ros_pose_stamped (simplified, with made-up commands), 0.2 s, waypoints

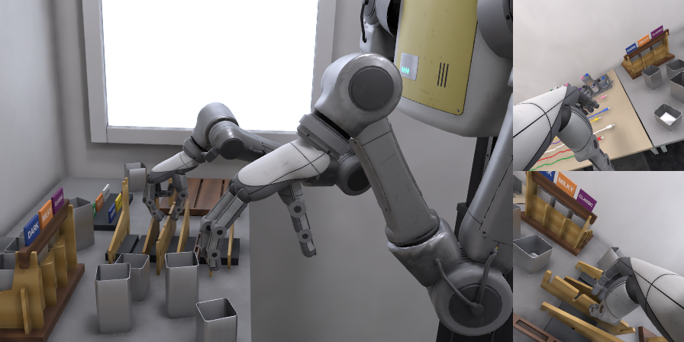R 524 -317 95, 0 0 -100, 97 -24 0, 16, tips 16 35 134, 25 67 136, 7 66 135, -11 43 71. L 444 200 261, 0 0 -100, -100 0 0, 104, tips 9 10 133, 25 -112 135, 6 -113 135, -11 -113 131. Base. Camera 599 777 560, -23 -92 -31, -97 23 4
right_pose: {position: {x: 0.5240, y: -0.3169, z: 0.0950}, orientation: {x: -0.786, y: -0.618, z: -0.001, w: 0.000}}
right_gripper: {position: 0.0156}
right_thumb: {thumb_x: 0.0159, thumb_y: 0.0348, thumb_z: 0.1343}
right_index: {index_x: 0.0252, index_y: 0.0670, index_z: 0.1356}
right_middle: {middle_x: 0.0073, middle_y: 0.0662, middle_z: 0.1354}
right_ring: {ring_x: -0.0108, ring_y: 0.0433, ring_z: 0.0711}
left_pose: {position: {x: 0.4443, y: 0.1997, z: 0.2609}, orientation: {x: 0.707, y: -0.707, z: -0.001, w: 0.000}}
left_gripper: {position: 0.1037}
left_thumb: {thumb_x: 0.0088, thumb_y: 0.0100, thumb_z: 0.1331}
left_index: {index_x: 0.0249, index_y: -0.1124, index_z: 0.1349}
left_middle: {middle_x: 0.0065, middle_y: -0.1126, middle_z: 0.1353}
left_ring: {ring_x: -0.0114, ring_y: -0.1132, ring_z: 0.1313}
base: {forward: 0.0000, left: 0.0000, turn_left: 0.000}

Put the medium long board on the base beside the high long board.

right_pose: {position: {x: 0.5241, y: -0.3164, z: 0.0810}, orientation: {x: -0.786, y: -0.618, z: -0.002, w: 0.000}}
right_gripper: {position: 0.0107}
right_thumb: {thumb_x: 0.0164, thumb_y: 0.0383, thumb_z: 0.1343}
right_index: {index_x: 0.0252, index_y: 0.0635, index_z: 0.1356}
right_middle: {middle_x: 0.0073, middle_y: 0.0627, middle_z: 0.1354}
right_ring: {ring_x: -0.0108, ring_y: 0.0432, ring_z: 0.0711}
left_pose: {position: {x: 0.4444, y: 0.1999, z: 0.2608}, orientation: {x: 0.707, y: -0.707, z: -0.001, w: 0.001}}
base: {forward: 0.0000, left: -0.0001, turn_left: 0.000}
